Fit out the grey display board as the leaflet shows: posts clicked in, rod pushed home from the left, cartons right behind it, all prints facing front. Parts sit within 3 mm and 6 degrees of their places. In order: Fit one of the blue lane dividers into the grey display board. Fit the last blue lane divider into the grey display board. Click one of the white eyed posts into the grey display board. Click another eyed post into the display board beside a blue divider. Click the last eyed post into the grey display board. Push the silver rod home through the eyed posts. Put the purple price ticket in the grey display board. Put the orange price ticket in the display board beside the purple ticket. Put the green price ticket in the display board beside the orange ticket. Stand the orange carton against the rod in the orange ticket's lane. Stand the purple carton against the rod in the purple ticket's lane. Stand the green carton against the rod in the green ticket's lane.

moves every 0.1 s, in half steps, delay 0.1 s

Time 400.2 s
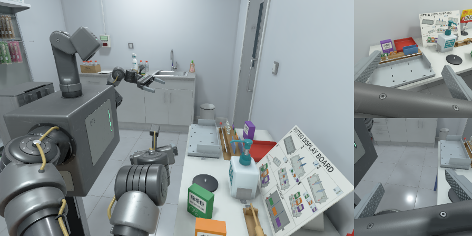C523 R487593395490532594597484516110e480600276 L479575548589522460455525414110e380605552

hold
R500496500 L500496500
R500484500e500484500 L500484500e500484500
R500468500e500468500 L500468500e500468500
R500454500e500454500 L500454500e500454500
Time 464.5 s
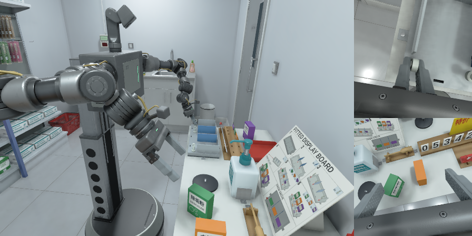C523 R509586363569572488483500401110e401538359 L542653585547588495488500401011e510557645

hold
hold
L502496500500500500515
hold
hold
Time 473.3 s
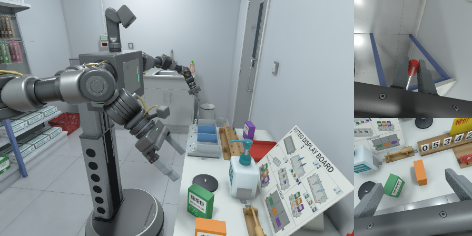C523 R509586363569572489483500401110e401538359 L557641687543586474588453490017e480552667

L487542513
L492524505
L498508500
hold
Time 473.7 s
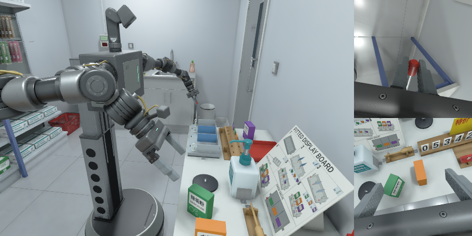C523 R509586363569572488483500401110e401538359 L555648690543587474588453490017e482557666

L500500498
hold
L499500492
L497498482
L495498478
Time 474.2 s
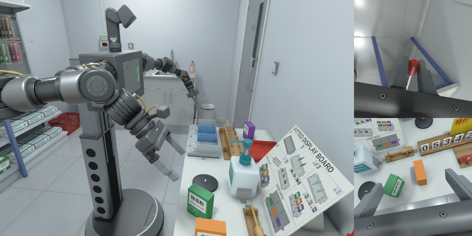C523 R509586363569572488483500401110e401538359 L555649689543587475588453490017e481557666

L493498480
L495498482
L497498482498502500500
L499500490
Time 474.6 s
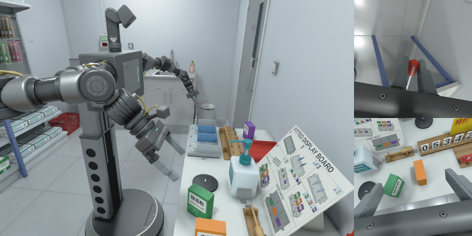C523 R509586363569572488483500401110e401538359 L554649685543587475588453490017e478555667

hold
hold
L500498498
L500498496
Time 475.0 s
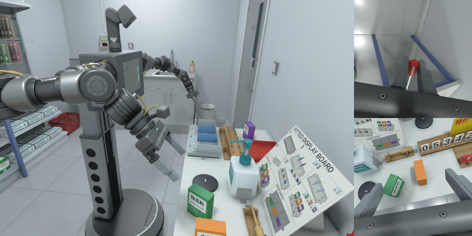C523 R509586363569572488483500401110e401538359 L554649684543586474588453489017e478555668

L497498484
L496500466
L494500441
L491498421
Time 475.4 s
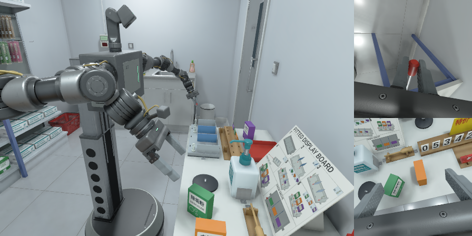C523 R509586363569572488483500401110e401538359 L554649679543586474588453489017e476554668

L490498413
L492498413
L495500429
L495500448498502500500
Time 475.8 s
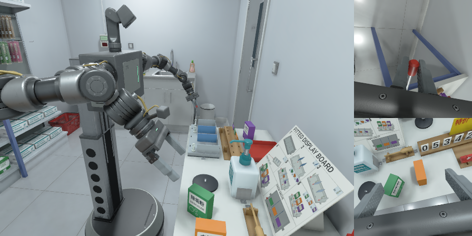C523 R509586363569572488483500401110e401538359 L552649664543587474588453489017e471551670

L494500464
L494500468
L495500458
L494500441
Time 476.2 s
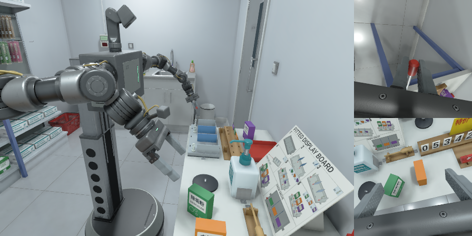C523 R509586363569572488483500401110e401538359 L551649655543586474588453489017e470551671

L491498419
L488498405
L487500397e520500495
L487500397
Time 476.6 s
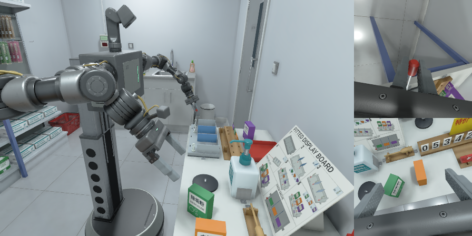C523 R509586363569572488483500401110e401538359 L549648639543586474588453489017e470551671

L489498395
L487500395
L487500397
L487500399e550512477
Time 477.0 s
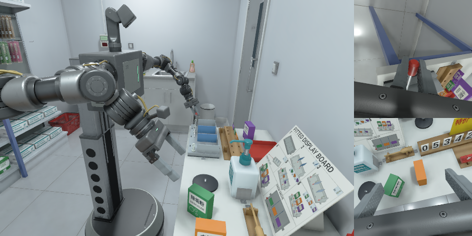C523 R509586363569572488483500401110e401538359 L547648615543586474588453489017e477552668

L490500411
L493498429
L493500449
L494498466
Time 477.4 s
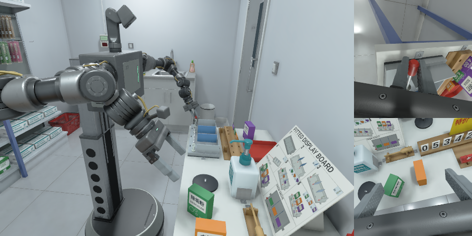C523 R509586363569572488483500401110e401538359 L545649600543586474588453489017e486555664

L496498476
L497500480
L499500486
hold
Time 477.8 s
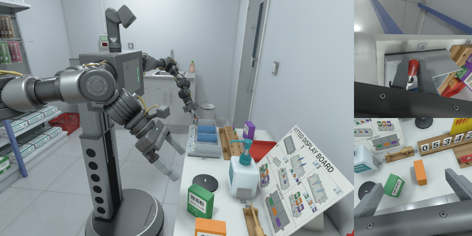C523 R509586363569572488483500401110e401538359 L544649593543586474588453489017e490556662

hold
hold
L499500492
L497500484
L497500478
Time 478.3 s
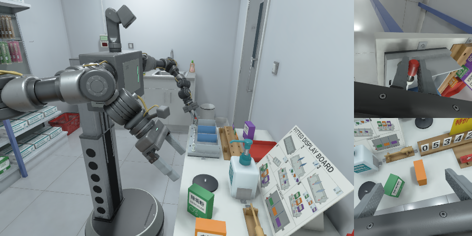C523 R509586363569572488483500401110e401538359 L544649592543586474588453489017e490557661

L497498480
hold
L498500496500500500500
hold
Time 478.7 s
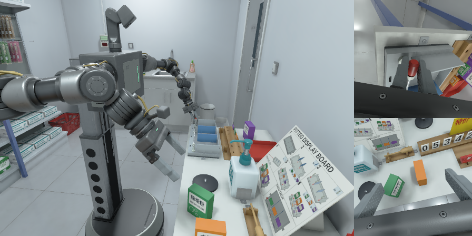C523 R509586363569572488483500401110e401538359 L543648589543586474588453489017e492557660

hold
L500500498
L500500500500500500513
hold
hold
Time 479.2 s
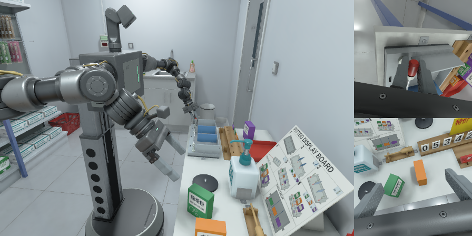C523 R509586363569572488483500401110e401538359 L543648589543586474588453489017e493557660

hold
hold
hold
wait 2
L491486507
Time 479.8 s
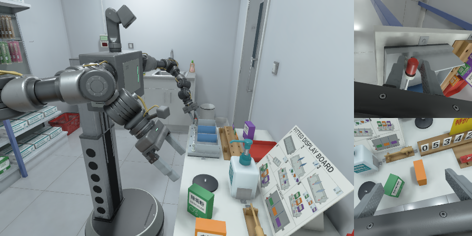C523 R509586363569572488483500401110e401538359 L544648589543586474587453489030e493557660

L485470513
L483460517500502500500
L485458513502504500500
L491462509506508498500
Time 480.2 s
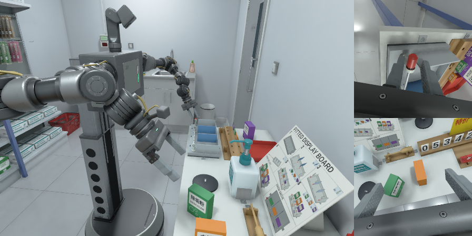C523 R509586363569572488483500401110e401538359 L541643592543586474587453488030e489555662

L500468504510514495537
L514474499515520493500
L528478494516524493500
L543486487516526493500e542486477
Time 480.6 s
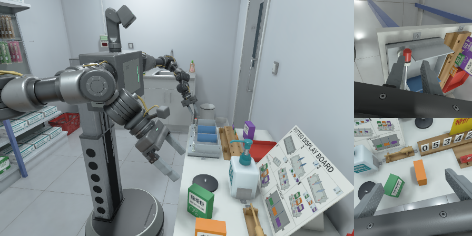C523 R509586363569572488483500401110e401538359 L541637593543587476584451477030e487552663

L553494483516524493500e548492471
L553498483516520493500e548496469
L549500485516520495500
L555500486516526493500
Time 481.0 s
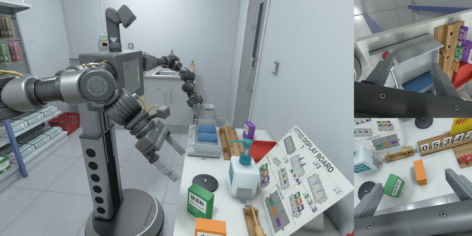C523 R509586363569572488483500401110e401538359 L552635589544587479576452456067e496550658

L565500482521530491500
L572500479523532491500
L574500477523532491500
L574500479522532493500e551490449
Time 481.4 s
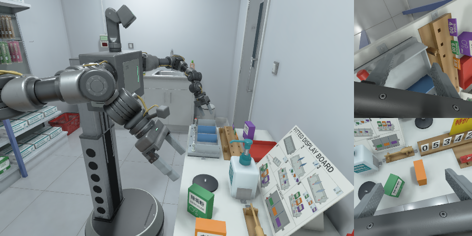C523 R509586363569572488483500401110e401538359 L565635586544588482561456434067e506550650

L571500481522532493500e550486445
L571500481522534493500
L572500479522534493500
L571502481522532493500
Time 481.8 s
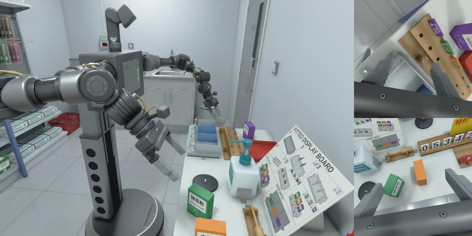C523 R509586363569572488483500401110e401538359 L580635581544589486541466416067e516548639

L569502481522532493500
L565502480520530495500
L561502482518528495500
L559510484520528495500
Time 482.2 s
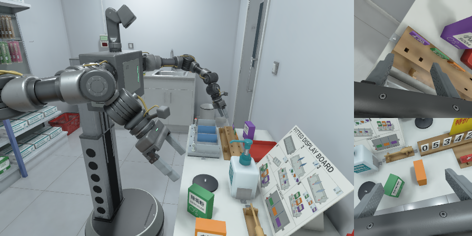C523 R509586363569572488483500401110e401538359 L593636578544589489523477405067e524548627

L557520486522530495500
L549530487522532495500
L539534493520530495500
L524532496516524497500
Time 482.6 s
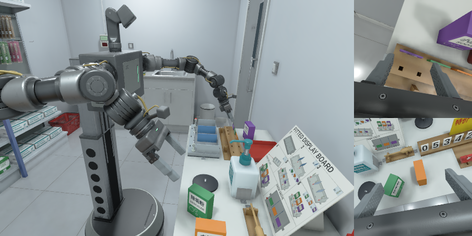C523 R509586363569572488483500401110e401538359 L605640574545589493498493400067e530549615

L512526499510516499500
L504514500506508498500
hold
hold
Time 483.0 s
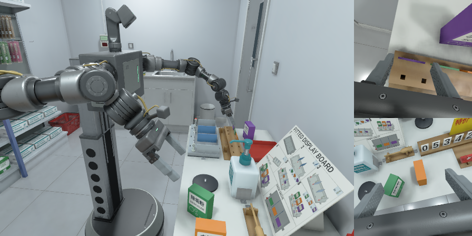C523 R509586363569572488483500401110e401538359 L608645574545589495488500401067e532552609

hold
L506510500
L510520501
L510532501
L508534501
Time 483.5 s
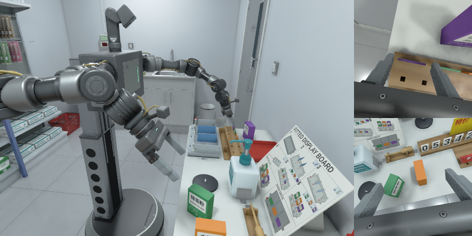C523 R509586363569572488483500401110e401538359 L609647574545589495488500401067e532554607

L504534500
L502526500
hold
L500504500
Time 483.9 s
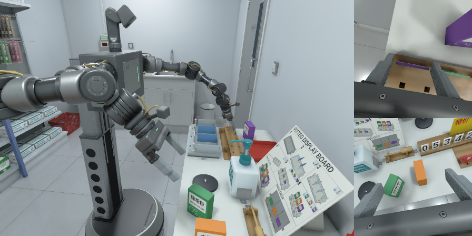C523 R509586363569572488483500401110e401538359 L610653574545589495488500401067e533559604

hold
L500500500500500500494
hold
L500500500500500500494
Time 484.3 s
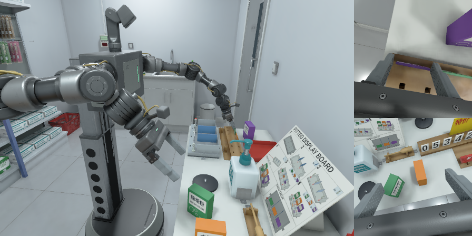C523 R509586363569572488483500401110e401538359 L610654574545589495488500401063e533559604

L500500502500500500494
L500500500500500500494
hold
L500500500500500500494
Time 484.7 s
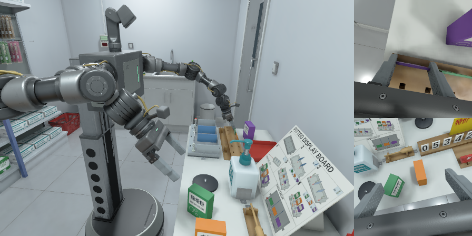C523 R509586363569572488483500401110e401538359 L610654574545589495488500401056e533559604

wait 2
L500482500
L498464500
L498440500e501450516
L496428500
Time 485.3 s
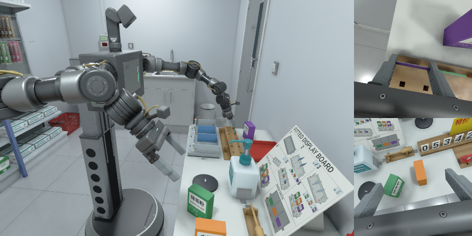C523 R509586363569572488483500401110e401538359 L610650574545589495488500401055e533557605

L490420493
L477428482
L452450465
L429470447
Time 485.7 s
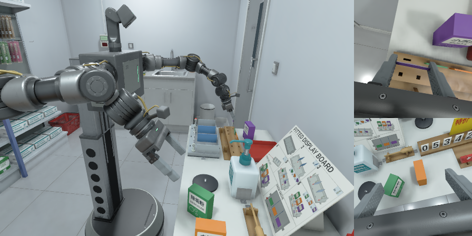C523 R509586363569572488483500401110e401538359 L607634572546589495488500401055e532546610

L414490436
L410496432
L408500432
L408500430e510492469
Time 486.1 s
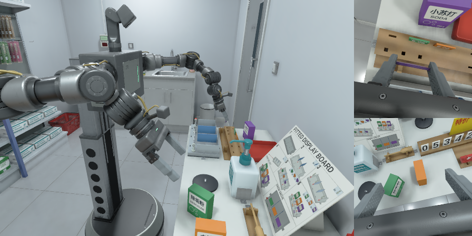C523 R509586363569572488483500401110e401538359 L589632559546589495488500401055e532542611

L408502430e513494457
L408502430e514494447
L408500430
L410500432
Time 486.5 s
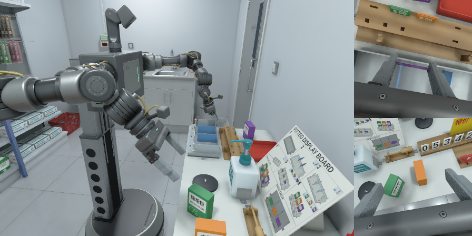C523 R509586363569572488483500401110e401539359 L570632544546589495488500401055e534541603

L408500432
L408500430e511492398
L406500430e504474380
L408498430e493456361
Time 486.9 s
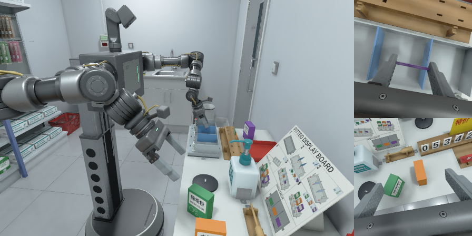C523 R509586363569572488483500401110e401538359 L552632530545589494488500401055e536540587

L406498430e482456354
L410500432e468458352
L420510441e463480367
L433524449
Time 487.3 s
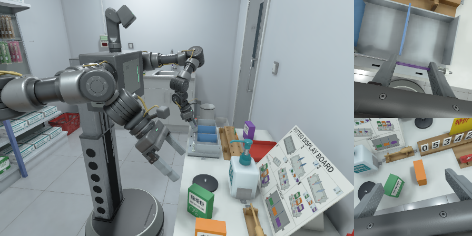C523 R509586363569572488483500401110e401538359 L533632516546589495488500401055e533532558

L460546469
L485562485
L500560496
L504548500
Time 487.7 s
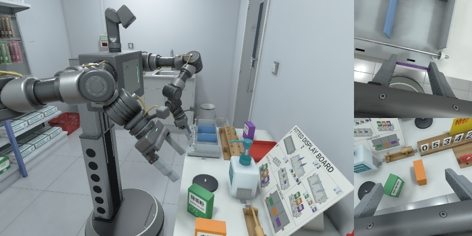C523 R509586363569572489483500401110e401538359 L526642510545589495488501401055e529538543

L502526500
hold
hold
hold
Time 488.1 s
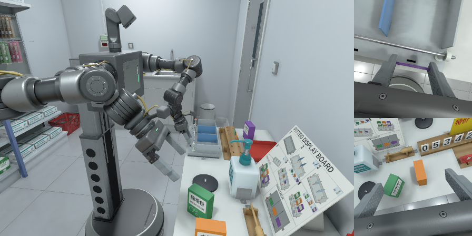C523 R509586363569572489483500401110e401538359 L526646510545589495488500401055e529544543

L506506502
L510512501
L510516501
L506516500
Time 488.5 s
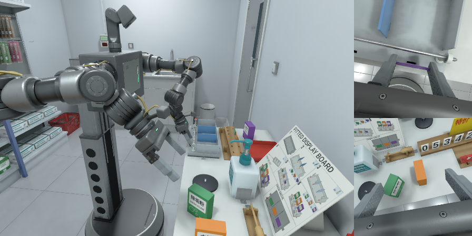C523 R509586363569572488483500401110e401538359 L528648510545589495488500401055e530545544

L502516500
L500516500
L500518500
L500518500
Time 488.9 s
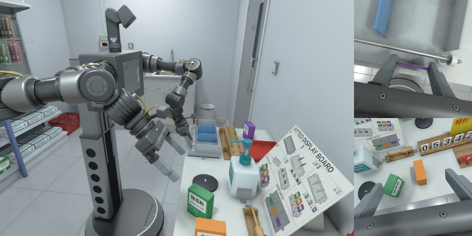C523 R509586363569572488483500401110e401538359 L528651510545589495488500401055e530548544

L500512500
hold
hold
L500502500500500500510
hold
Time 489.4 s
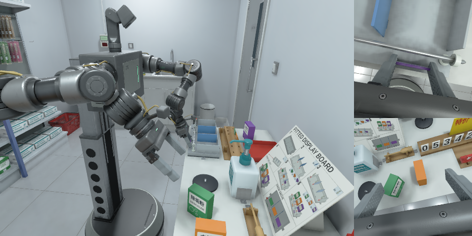C523 R509586363569572488483500401110e401538359 L528653510545589495488500401055e530550544

hold
hold
L500498502
hold
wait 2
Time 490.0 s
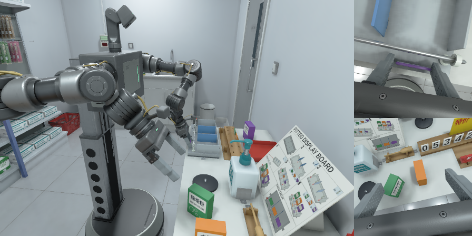C523 R509586363569572488483500401110e401538359 L528653510545589495488500401065e530550545

L494484502
L488466501e499466488
L484444501
L490430503
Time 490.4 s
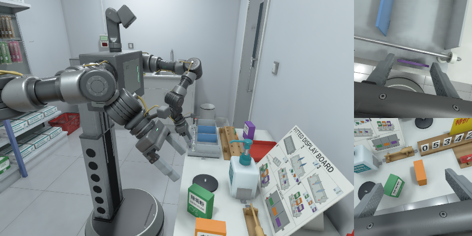C523 R509586363569572489483500401110e401538359 L527649510545589495488500401065e529547544

L508434507
L531448512
L561472524
L586488534
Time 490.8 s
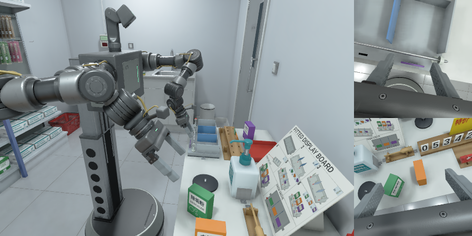C523 R509586363569572489483500401110e401538359 L530636511545589495488500401065e530536546

L602496539
L608498539e518492587
L606500537
L604498537
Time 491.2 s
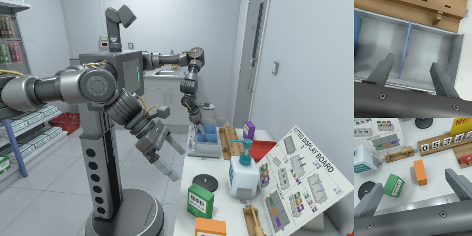C523 R509586363569572488483500401110e401538359 L550636519545589495488501401065e535534564

L604500537
L606500539e506524565
L606500539e504528554
L606500541e501518540
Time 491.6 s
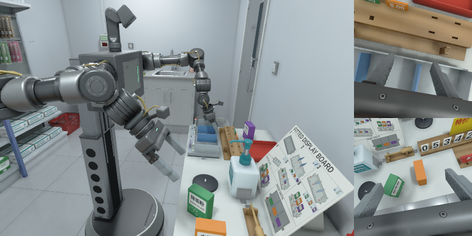C523 R509586363569572489483500401110e401538359 L572636527545589495488500401065e536535578

L602500537
L600504535
L592520526e502542498
L579538521e501556490
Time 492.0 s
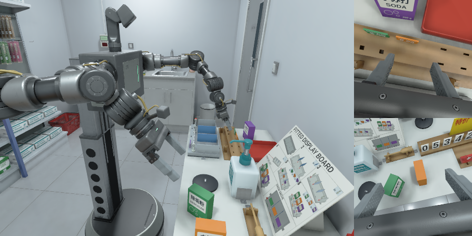C523 R509586363569572488483500401110e401538359 L593636535545589495488500401065e537539583

L553544514e499554486
L528538504e499538482
L510522497
hold
